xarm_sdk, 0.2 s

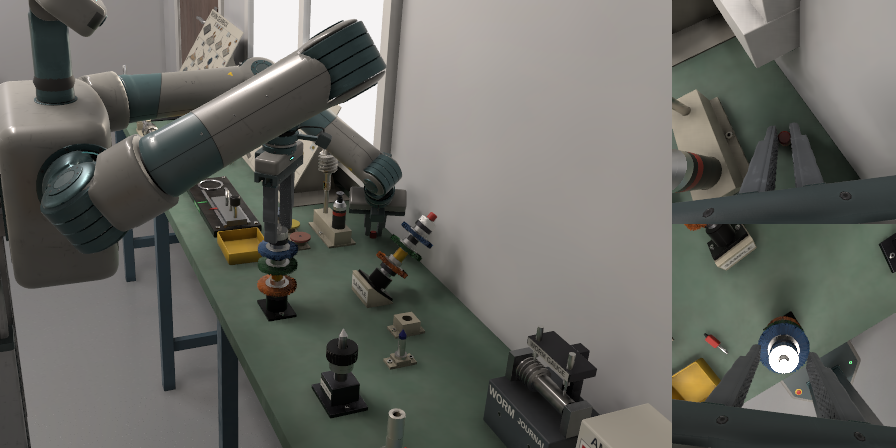R 444 -17 1035, 0 0 -100, -66 -75 0, 62. L 774 237 871, 23 55 -80, 92 -39 0, 17. Base. Camera -14 -1385 1730, 35 83 -43, 93 -37 5
right.set_servo_cartesian([443.8, -17.0, 1034.6, 179.9, -0.1, -41.4])
right.set_gripper_position(411)
left.set_servo_cartesian([773.9, 236.7, 871.0, -179.9, -37.0, 67.0])
left.set_gripper_position(112)
base.move(0.0, 0.0, 0.0)

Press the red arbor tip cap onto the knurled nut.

right.set_servo_cartesian([455.9, -27.0, 1043.8, 179.9, -0.1, -41.4])
left.set_servo_cartesian([767.0, 230.0, 884.7, -179.9, -36.9, 65.2])
left.set_gripper_position(0)
